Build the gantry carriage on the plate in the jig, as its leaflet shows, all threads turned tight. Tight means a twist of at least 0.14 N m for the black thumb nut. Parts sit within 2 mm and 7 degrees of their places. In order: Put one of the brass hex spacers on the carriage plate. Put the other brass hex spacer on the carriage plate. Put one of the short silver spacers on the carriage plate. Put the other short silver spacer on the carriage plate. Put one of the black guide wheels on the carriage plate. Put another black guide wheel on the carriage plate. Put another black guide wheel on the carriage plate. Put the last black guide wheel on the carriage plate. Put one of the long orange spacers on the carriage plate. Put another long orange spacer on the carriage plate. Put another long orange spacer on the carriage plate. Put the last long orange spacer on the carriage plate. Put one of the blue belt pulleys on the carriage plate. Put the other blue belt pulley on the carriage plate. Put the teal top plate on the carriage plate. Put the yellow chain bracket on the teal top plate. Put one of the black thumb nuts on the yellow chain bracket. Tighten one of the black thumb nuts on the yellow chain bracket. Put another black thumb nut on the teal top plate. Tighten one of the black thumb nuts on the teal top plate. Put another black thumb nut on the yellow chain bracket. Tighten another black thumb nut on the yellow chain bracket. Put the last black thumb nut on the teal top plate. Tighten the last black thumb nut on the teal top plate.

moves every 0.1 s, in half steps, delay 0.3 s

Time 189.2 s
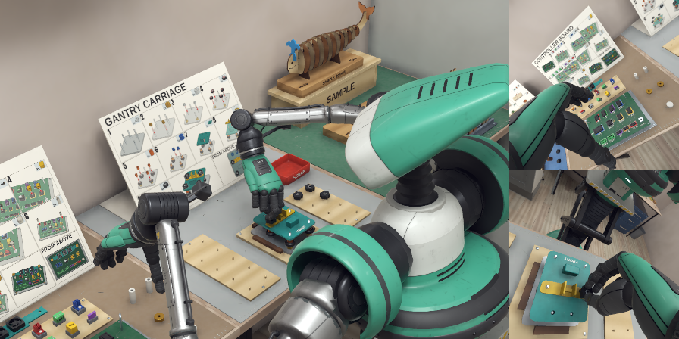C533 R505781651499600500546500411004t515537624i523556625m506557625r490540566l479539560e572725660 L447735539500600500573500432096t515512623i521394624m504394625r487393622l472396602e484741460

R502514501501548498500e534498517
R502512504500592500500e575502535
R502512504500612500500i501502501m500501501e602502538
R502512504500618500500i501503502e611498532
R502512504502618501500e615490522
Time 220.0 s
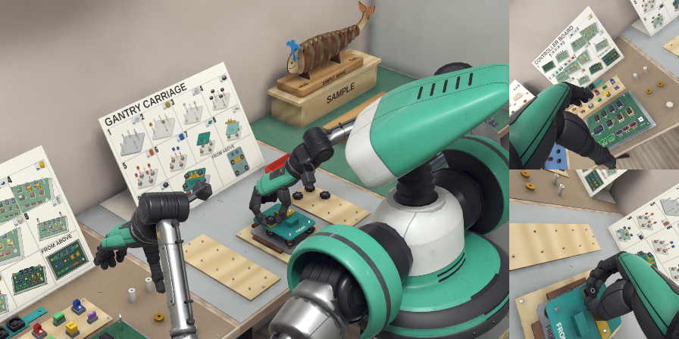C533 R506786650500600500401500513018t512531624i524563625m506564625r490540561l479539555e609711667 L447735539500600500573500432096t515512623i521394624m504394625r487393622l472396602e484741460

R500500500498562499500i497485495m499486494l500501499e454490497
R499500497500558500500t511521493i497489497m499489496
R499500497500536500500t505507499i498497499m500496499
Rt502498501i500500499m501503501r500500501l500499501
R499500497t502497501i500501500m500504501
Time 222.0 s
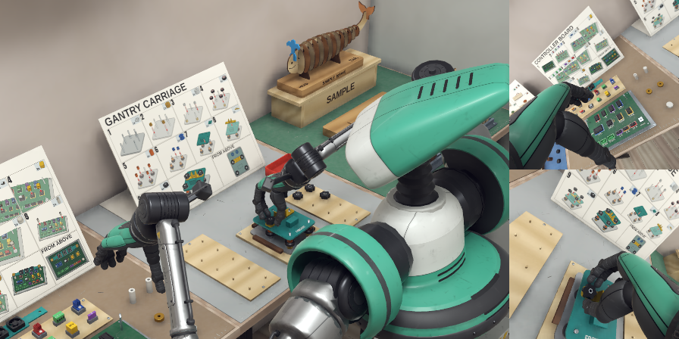C533 R506783650499600500434500575027t515526624i524568625m506568625r490540565l479539559e597710667 L447735539500600500573500432096t515512623i521394624m504394625r487393622l472396602e484741460

R535504585500484500500
R538512589500482500500
R538514589500484500500
R537518586500484500500
R535520582500484500500
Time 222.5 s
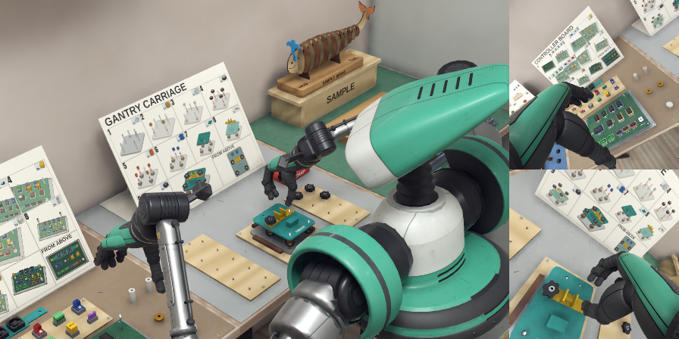C533 R513781667499600500428500569033t515523624i524570625m506571625r490540566l479539559e611710667 L447735539500600500573500432096t515512623i521394624m504394625r487393622l472396602e484741460

R531522573502486501500e529510495
R526524560502490501500
R517522540500494500500
R510522521
R503512509
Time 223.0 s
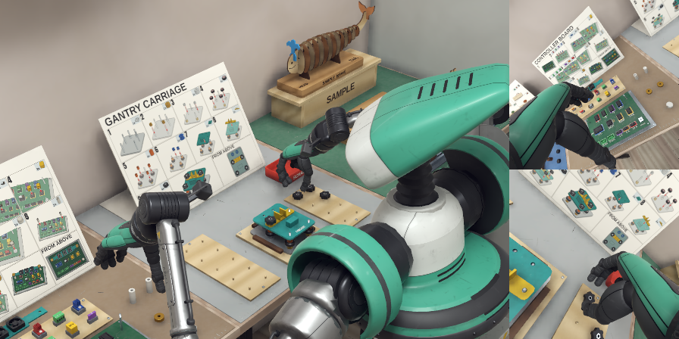C533 R522786689499600500419499558033t515523624i524570625m506571625r490540566l479539559e624716666 L447735539500600500573500432096t515512623i521394624m504394625r487393622l472396602e484741460

hold
hold
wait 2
R498508499
R498518499
R500526500503500499500
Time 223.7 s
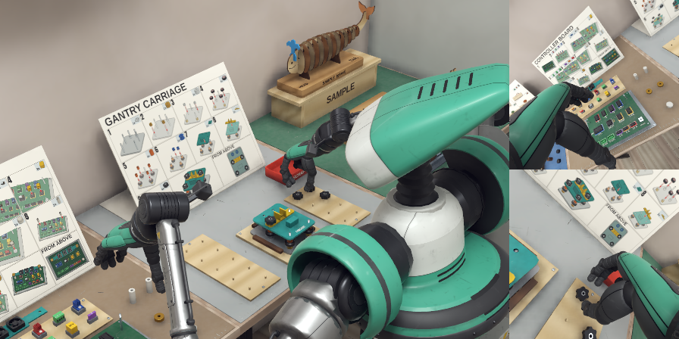C533 R524790694499600500418500557033t515523624i524570625m506571625r490540566l479539559e625717666 L447735539500600500573500432096t515512623i521394624m504394625r487393622l472396602e484741460

R500528500
R500524500
R500516500
R501508498
hold
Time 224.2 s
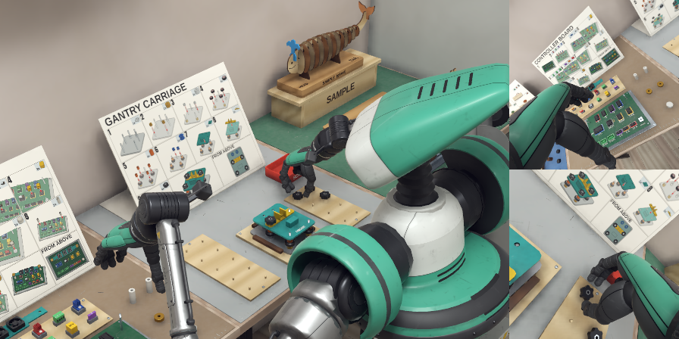C533 R524795694500600501418499557033t515523624i524570625m506571625r490540566l479539559e623718666 L447735539500600500573500432096t515512623i521394624m504394625r487393622l472396602e484741460

hold
Rt500502500i500497500m500498500
Rt500508500i500492500m500492500
Rt500506500i500494500m500494500
Rt500506499i499498499m500498499
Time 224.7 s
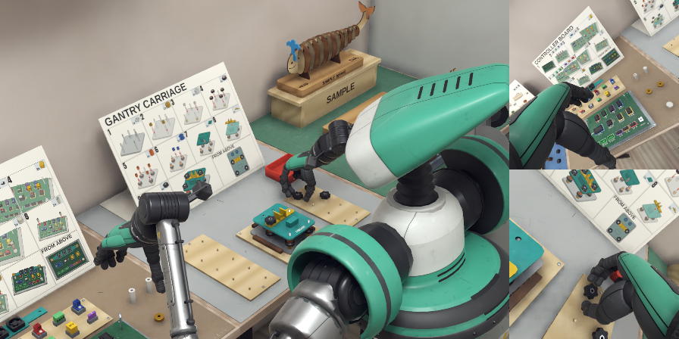C533 R524797693500600501418499557033t515523624i524570625m506571625r490540566l479539559e623719667 L447735539500600500573500432096t515512623i521394624m504394625r487393622l472396602e484741460

Rt501511497i499496498m500497498r500500497l500500497
Rt501514496i499494498m500495498l501500497
Rt501511497r500500497
Rr500500497l501501498
Ri499493498m500494498l500500498
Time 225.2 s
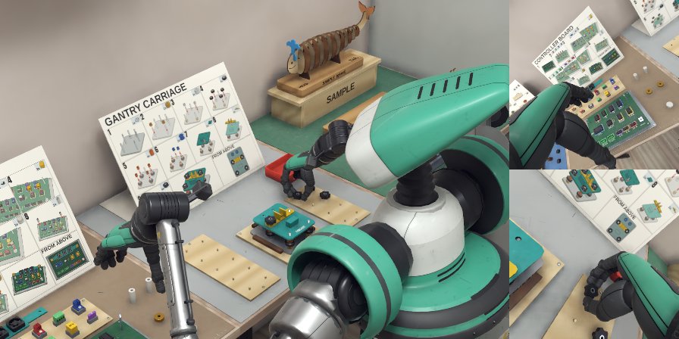C533 R524797693500600501418499557020t515530624i524565625m506565624r490540564l478539558e623719667 L447735539500600500573500432096t515512623i521394624m504394625r487393622l472396602e484741460

Rt500511497r500500497l500500498
Rr500500497l500500498
R500498500
R500486500i499494499r500501498l500501498
R501474496
R504468472
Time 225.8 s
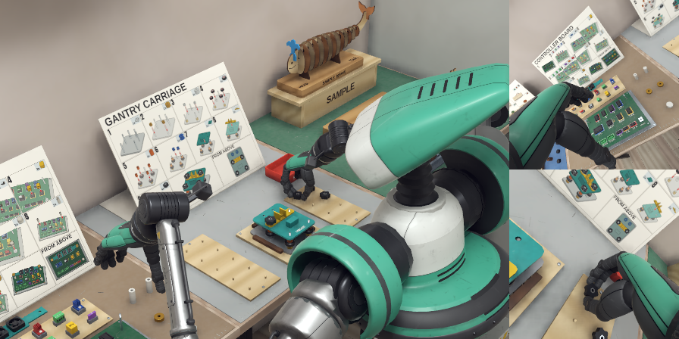C533 R524797693500600501418499557019t515531624i524564625m506565624r490540559l479540554e623719667 L447735539500600500573500432096t515512623i521394624m504394625r487393622l472396602e484741460

R507468445r499501499l500501499
R508468422500502500500
R511468407
R511470402498504499500r500502499l500500499
R511472402498504499500
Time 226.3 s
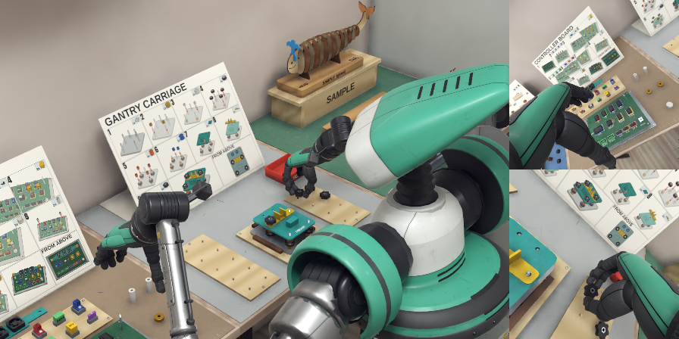C533 R525790685499600501418499557019t515531624i524564625m506565624r490541557l478541552e626718666 L447735539500600500573500432096t515512623i521394624m504394625r487393622l472396602e484741460

R511476409
R508482422500502500500
R507492442e486488503
R505500460
R501502479498500499500
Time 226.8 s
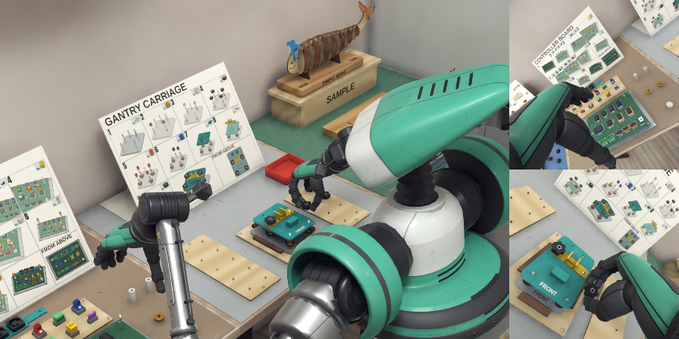C533 R528783660499600501420499559019t515531624i524564625m506565624r490543556l478542551e630718664 L447735538500600500573500432096t515512623i521394624m504394625r487393622l472396602e484741460

hold
hold
hold
R501506498
R501510498
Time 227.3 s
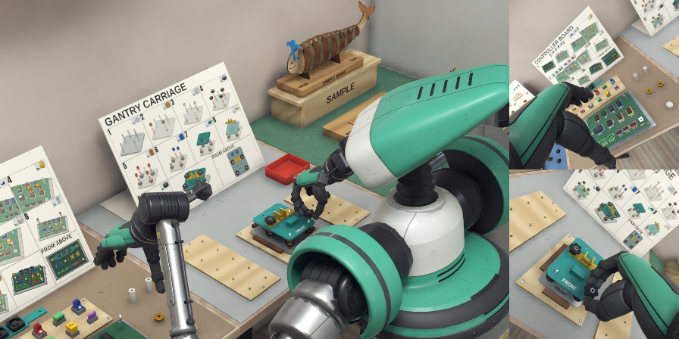C533 R528783653500600501420499560019t515531624i524564625m506565624r490543556l478542551e628716665 L447735539500600500573500432096t515512623i521394624m504394625r487393622l472396602e484741460

R501512498
R500512500500506500500
R500508500500536500500
R498504499500570500500
R498502499500584500500e403482513
R498500499500586500500
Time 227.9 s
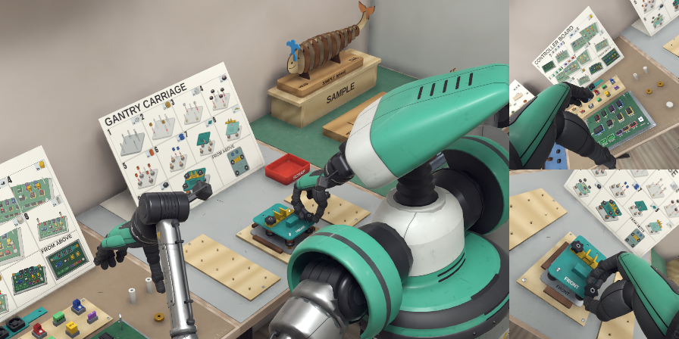C533 R529785652500600500421500561019t515531624i524564625m506565624r490543556l478542551e627717665 L447735539500600500573500432096t515512623i521394624m504394625r487393622l472396602e484741460

R497500501501588498500
R499502502501588498500e404502497
R499500502500588500500t503511497
R500500500498582499500e433500490
R500500500499550497500
